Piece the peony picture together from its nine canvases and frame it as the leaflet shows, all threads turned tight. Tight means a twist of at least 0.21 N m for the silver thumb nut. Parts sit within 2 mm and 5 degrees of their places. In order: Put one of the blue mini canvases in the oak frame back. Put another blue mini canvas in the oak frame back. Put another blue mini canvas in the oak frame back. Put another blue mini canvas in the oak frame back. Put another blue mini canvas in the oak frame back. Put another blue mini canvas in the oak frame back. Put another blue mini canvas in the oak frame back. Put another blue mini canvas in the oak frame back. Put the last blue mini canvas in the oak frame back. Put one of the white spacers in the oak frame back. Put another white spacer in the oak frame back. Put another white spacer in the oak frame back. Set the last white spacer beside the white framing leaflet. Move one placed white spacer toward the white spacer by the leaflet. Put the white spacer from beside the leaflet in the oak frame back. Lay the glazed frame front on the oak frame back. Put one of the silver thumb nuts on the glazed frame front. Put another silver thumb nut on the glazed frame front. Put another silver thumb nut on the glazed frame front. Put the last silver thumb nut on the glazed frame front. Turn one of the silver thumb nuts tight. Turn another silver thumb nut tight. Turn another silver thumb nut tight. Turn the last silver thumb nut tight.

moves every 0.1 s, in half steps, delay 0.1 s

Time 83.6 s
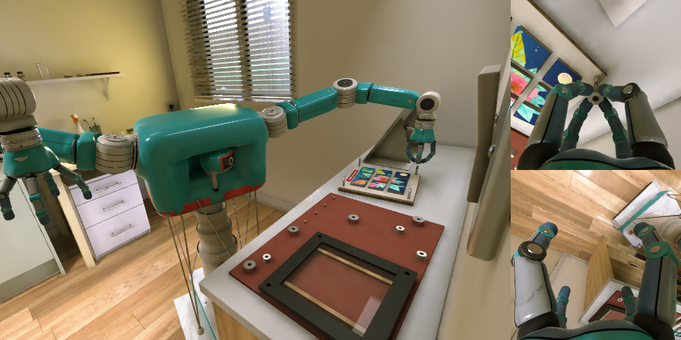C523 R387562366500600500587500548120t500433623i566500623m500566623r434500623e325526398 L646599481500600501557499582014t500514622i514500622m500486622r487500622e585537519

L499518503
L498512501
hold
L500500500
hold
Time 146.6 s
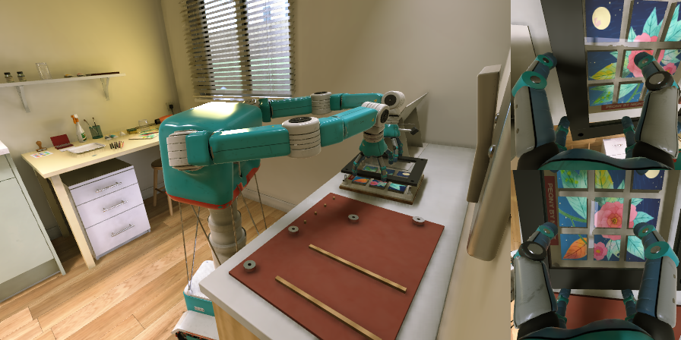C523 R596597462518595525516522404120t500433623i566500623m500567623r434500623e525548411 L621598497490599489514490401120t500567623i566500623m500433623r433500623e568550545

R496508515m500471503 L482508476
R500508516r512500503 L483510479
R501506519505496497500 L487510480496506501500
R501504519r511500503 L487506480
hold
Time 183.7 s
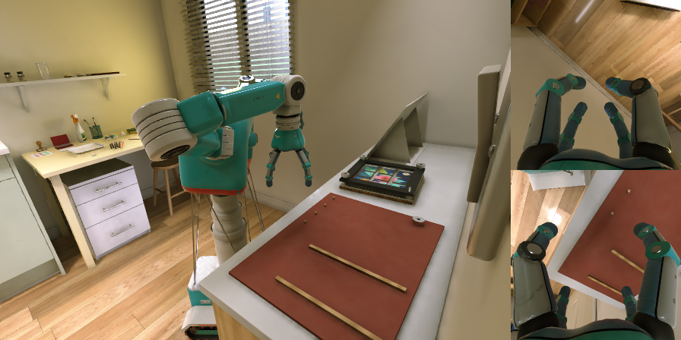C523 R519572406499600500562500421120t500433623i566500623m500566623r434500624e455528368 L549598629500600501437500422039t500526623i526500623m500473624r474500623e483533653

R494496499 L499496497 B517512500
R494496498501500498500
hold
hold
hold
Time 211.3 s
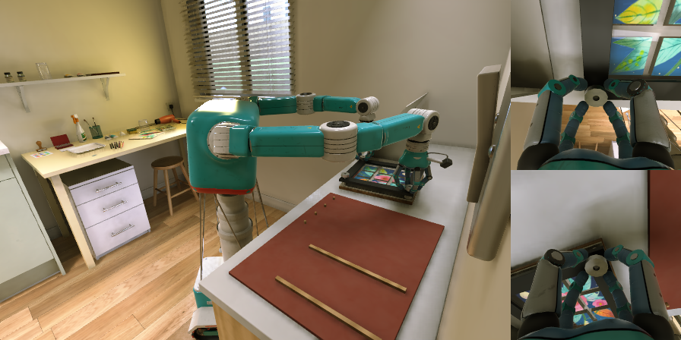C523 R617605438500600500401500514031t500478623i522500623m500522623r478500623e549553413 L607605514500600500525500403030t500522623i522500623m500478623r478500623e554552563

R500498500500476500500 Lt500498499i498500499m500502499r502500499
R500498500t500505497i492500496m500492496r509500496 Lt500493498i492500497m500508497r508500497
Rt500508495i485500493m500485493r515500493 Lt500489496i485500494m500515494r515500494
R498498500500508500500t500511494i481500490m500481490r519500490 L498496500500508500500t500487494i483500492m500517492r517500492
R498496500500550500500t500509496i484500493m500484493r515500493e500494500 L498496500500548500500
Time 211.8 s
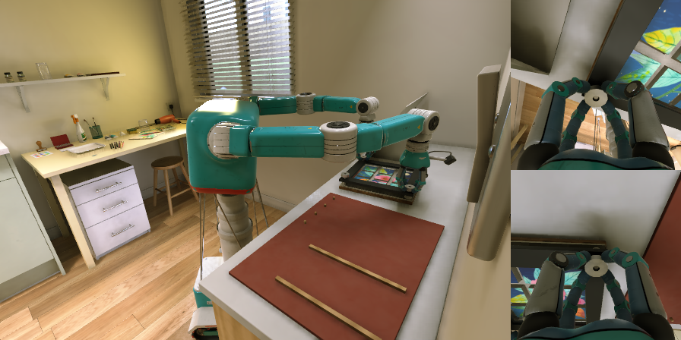C523 R617605438499600500401499484024t500482623i519500623m500519623r482500623e549554414 L607605514500600500552500415024t500519623i519500623m500481623r481500623e554552563

R498496500500594500500t500507497i487500494m500487494r512500494 L498496500500592500500
R498496500500612498500 L498496500500612500500
R498496500500614500500m500488494 L498496500500616500500
R498496500500616500500 L498496500500616500500
R498496500500618500500e500496500 L499496502500616500500
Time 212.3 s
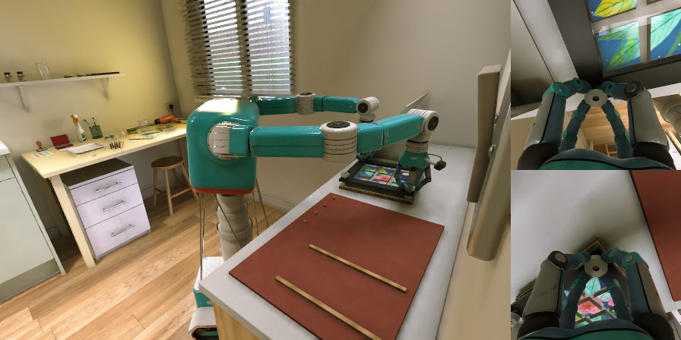C523 R617605438500600500420500559023t500482623i519500623m500518623r482500623e549554413 L607605514500600500475500403023t500518623i518500623m500482623r482500623e554552563

R498496500500616500500 L499496502500616502500
R498496500500616500500 L499496502500616502500
R498496500500616500500 L498496500500616500500
R498496500500616500500t500505498i490500496m500491496r509500496e500496502 L499496502500616500500t500491496i488500495m500512495r511500495
R498496500500616500500t500502499i497500499m500497499r503500499 L499496502500616500500t500497499i496500499m500504499r504500499
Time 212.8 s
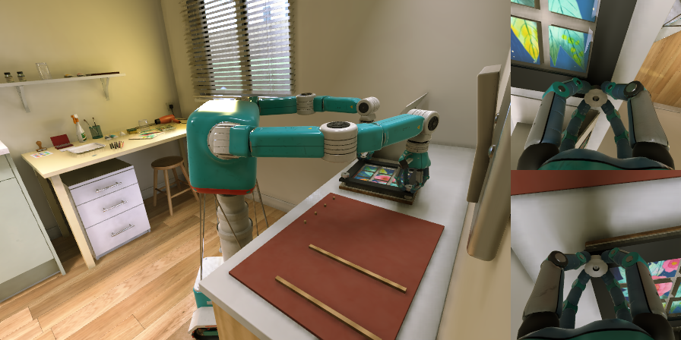C523 R617605437500600499517500599023t500482623i519500623m500518623r482500623e549554413 L607605514499600500402499478023t500518623i518500623m500482623r482500622e554552563

R498496500500608500500t500499500i501500500m500501500r499500500 L499496502500608500500t500501500i501500500m500499500r499500500
R499496502500568500500t500498500i502500500m500502500r498500500 L499496502500568500500t500502500i502500500m500498500r498500500
R499498502502516500500t500497500i503500500m500503500r497500500 L498498500502516500500t500503500i503500500m500497500r497500500
R498496500502454500500t500496500i504500500m500504500r496500500 L498496500500456498500t500504500i503500500m500496500r495500500
R498496499500408500500t500495500i505500500m500506500r494500500 L498496499500408498500t500505500i504500499m500495500r495500500
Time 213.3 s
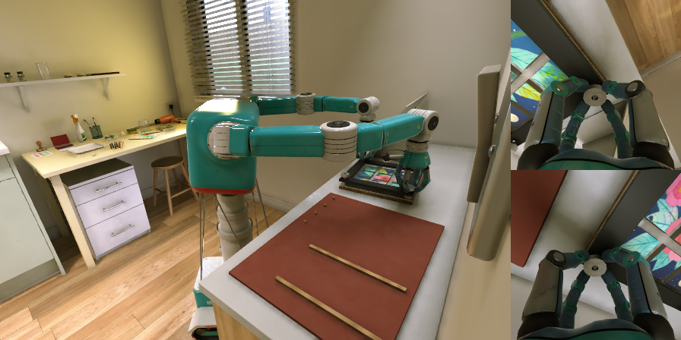C523 R617605438500600499578500562027t500479623i520500624m500520623r480500624e549553414 L608605514499600500413499549027t500520623i521500623m500480623r481500623e554552563

R498496500500388500500t500497500e498496500 L498496500500388500500i503500500r496500500
R498496500500384498500m500503500r497500500 L498496499500384500500
R498494499500384498500 L498496499500384500500
R498498499500384500500 L498496500498384500500i501500500r499500500e500506502
R498498500500384500500 L500498500500384498500
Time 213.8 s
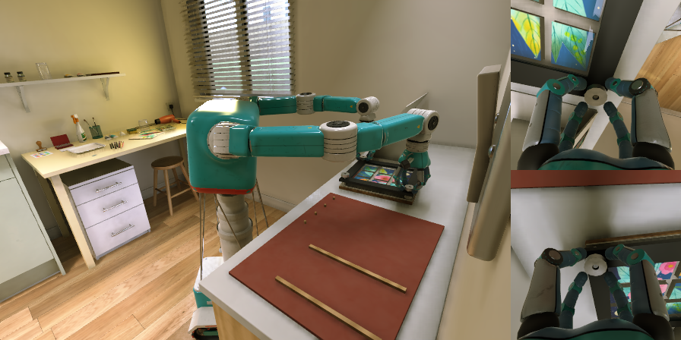C523 R617605438500600500489500599037t500475623i525500624m500525623r474500624e549553413 L607604514499600500412500452037t500525623i525500623m500475623r475500623e554552563

R499496502500384498500 L498498500500384500500
R498496500500384498500e500496500 L498496499500384500500
R500498498500384498500t500505500i495500500m500496500r505500500 L498496500500384498500t500496500i496500500m500504500r504500500
R500498500500384500500t500511500i494500500m500489500r511500500 L498498500500384498500t500489500i489500500m500511500r511500500
R498498500500394500500t500505500i494500500r506500500 L498500500500392500500t500497499i495500499m500505499r505500499
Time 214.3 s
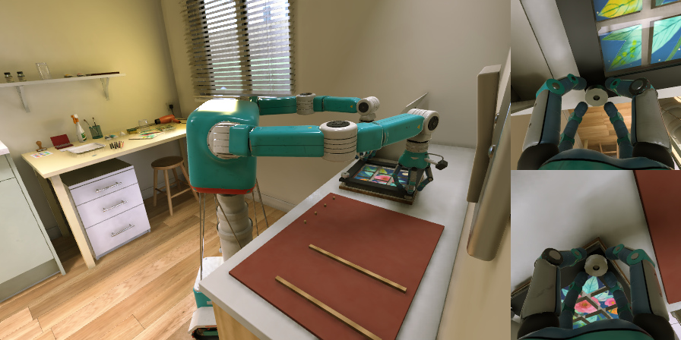C523 R617605438500600500406500535036t500475623i525500624m500525623r475500624e549553413 L607604514500600500503500400036t500525623i525500623m500475623r475500623e554552563

R498496500500432498500t500506500i494500500m500494500r506500500 L498498500500432500500t500498500i498500500m500503500r502500500
Rt500502499i498500499m500497499r503500499 L498496500500476500500t500498499i498500499m500502499r502500499
Rt500507497i492500496m500492496r508500496 Lt500492498i491500497m500509497r509500497
Rt500511495i486500493m500485493r514500493 Lt500488495i485500493m500515493r515500493
R498498500500500500500t500513493i483500491m500481490r518500491 Lt500487494i483500492m500517492r517500492
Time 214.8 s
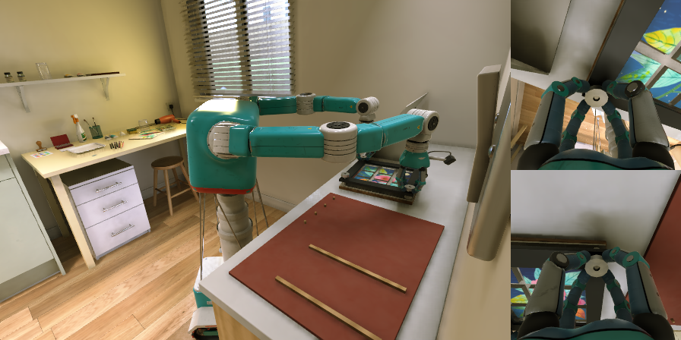C523 R617605438500600500401500484024t500481624i520500624m500519624r482500624e549554413 L607605514500600500552500415025t500520623i519500623m500481623r480500623e554552563

R498496500 Lt500489495i486500494m500514493r514500494
Lt500492496i489500495m500511495r511500495
Ri484500493r516500492 L498494500
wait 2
R498496499500548500500e500494500 L498494500500548498500
R498496499500598500500 L498494500500598498500
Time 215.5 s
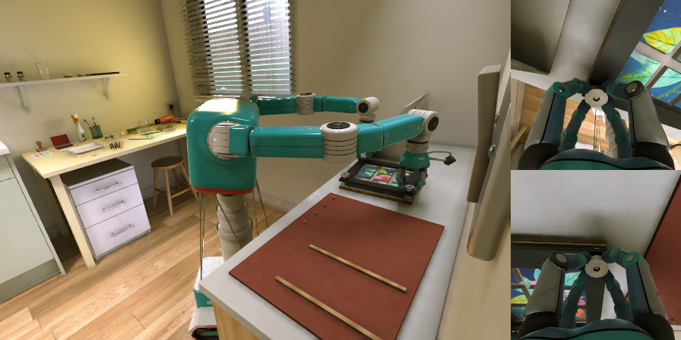C523 R617605438500600500401500484022t500483623i519500623m500518623r483500623e549554413 L607605514500600500552500415023t500519623i518500623m500482623r481500623e554552563

R498496499500614500500 L498496500500614500500
R498496499500614500500 L498496500500614500500
R498496499500616502500e498498500 L498494500500614500500
R496496501500618502500 L498494500500616500500
R496494501500616500500 L498496500500616500500
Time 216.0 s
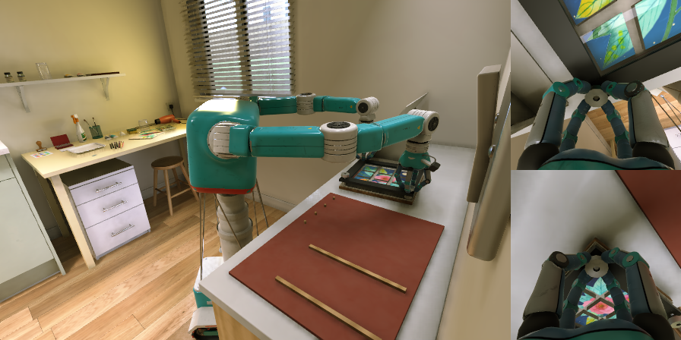C523 R617605437500600500435500576022t500483623i519500623m500518623r483500623e549553413 L608605514500600499455499411023t500519623i518500623m500482623r481500623e554552563

R496494501500614500500 L498496500500616498500
R496494501500616500500e500496500 L499494502500616498500
R498494500500616500500t500509496i488500494m500486493r512500494 L499494502502616500500t500493498i492500497m500509497r508500497
R498494500500614500500t500503498i496500498m500495498r504500498 L499496502502616500500t500498499i497500499m500503499r503500499
R498496500500608500500t500499500i501500500m500501500r499500500 L496496501500608500500t500501500i501500500m500499500r499500500
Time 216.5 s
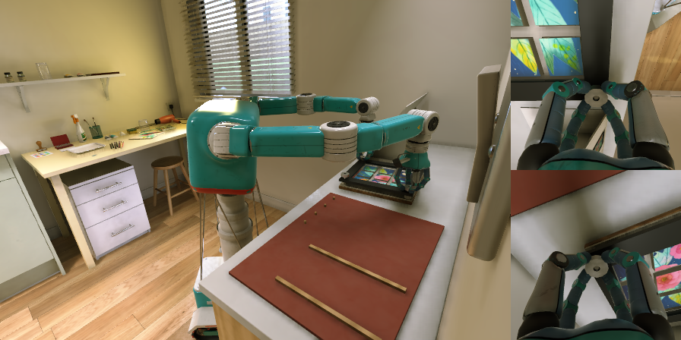C523 R617605437500600500538500592022t500482623i519500623m500518623r483500623e549553413 L608605514500600500400500500024t500519623i518500623m500482623r481500623e554552563

R498496500500568500500t500498500i502500500m500502500r498500500 L496496501500566500500t500502500i502500500m500498500r498500500
R498494500500516500500t500497500i503500500m500503500r497500500 L498496500500516500500t500504500i503500500m500497500r496500500
R498496500500454500500t500496500i504500500m500504500r496500500e498494500 L498496499500456500500t500505500i504500500m500496500r495500500
R498496500502406500500t500495500i505500500m500505500r494500500 L498496499500408500500i504500500m500495500
R498494499502388500500t500496500i503500500 L498496500500388500500r497500500
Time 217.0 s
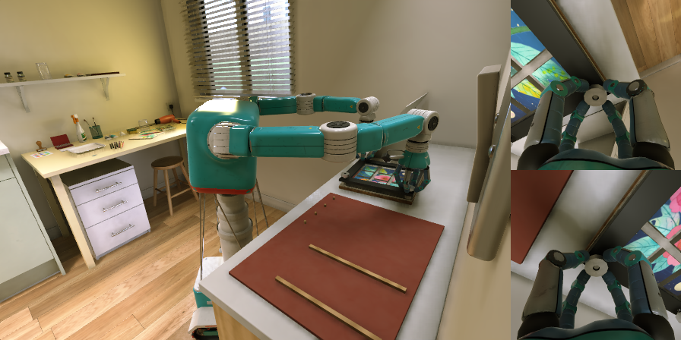C523 R617605437500600500568500573030t500478623i523500623m500522624r480500623e549553413 L608604514500600500407500536031t500523623i522500623m500478623r478500623e554552563

R498498499500386498500 L498496500500384500500t500501500i502500500
R498496500500384498500 L498496500500384500500
R498496500500384500500e500496502 L498496500500384498500i501500500e501508504
R498498500500384500500 L498496500500384498500
R500496500500384498500 L498498500500384500500
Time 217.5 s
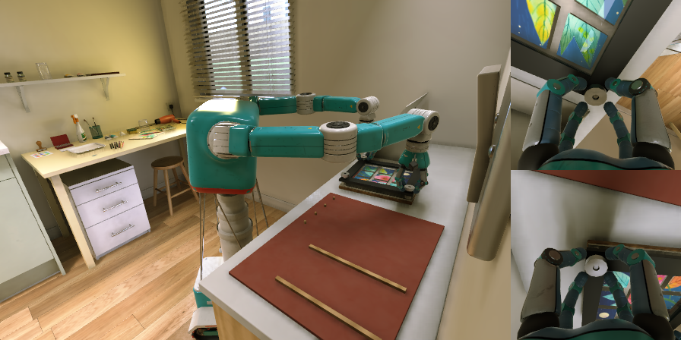C523 R617605437500600501478500598037t500475623i525500623m500525624r475500623e549553413 L607604514500600500418500443037t500525623i525500623m500475623r475500623e554552563

R498498500500384498500 L498496500500384500500
R498498500500384498500t500504500i495500500m500495500r505500500 L498498499500384498500t500496500i496500500m500505500r504500500
R498498500500384498500t500511500i489500500m500494500r511500500e500496498 L498498500500384498500t500491500i491500500m500509500r509500500
R498498500500392500500t500508500i495500500m500494500r505500500 L498498500500392500500t500496499i494500498m500506498r505500499
R498496500500434500500t500506500i494500500m500493500r506500500 L500498500500434500500t500498500i497500500m500503500r502500500
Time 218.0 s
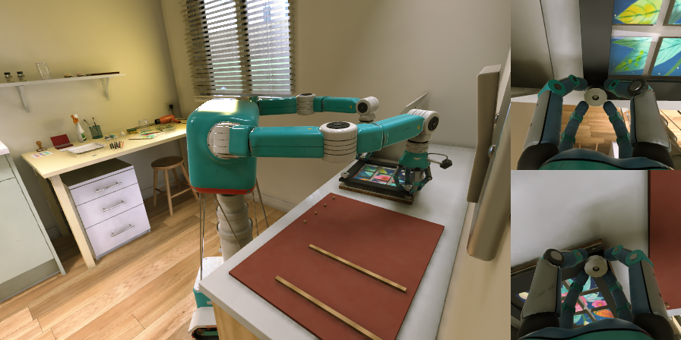C523 R617605437500600500401500514031t500478623i522500624m500523624r478500624e549553413 L607605514501600500525500403031t500522623i523500623m500478624r478500623e555553564

R498498500500476500500t500502499i497500499m500497499r503500499 L498498500500476500500m500501500r502500500
Rt500506497i491500496m500492496r510500496 L498496500t500495498i494500498m500507498r507500498
Rt500511495i485500493m500486493r516500493 Lt500491496i488500495m500512495r512500495
Rt500513494i482500491m500483491r519500490 Lt500491496m500512494
Lr511500495
